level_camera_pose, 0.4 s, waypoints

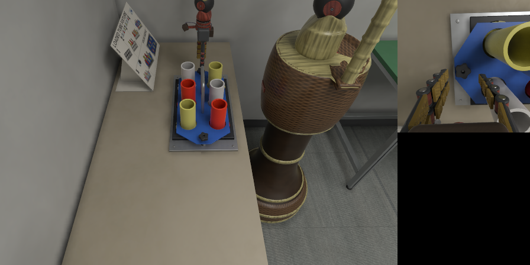R 21 759 1099, -2 100 1, 4 1 -100, 59. Base. Camera 895, 1 77 64, 100 -1 0
R505690525498600501504501400059 B500500500

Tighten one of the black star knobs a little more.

R505666515499600501533501406059
